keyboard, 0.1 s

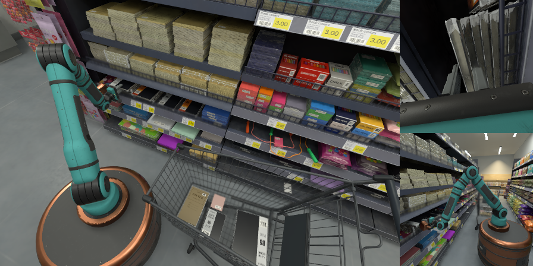R -589 902 1216, 37 0 93, 0 100 0, 22. Base. Camera 1497, 3 76 64, 100 -4 0

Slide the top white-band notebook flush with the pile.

> a4 s10
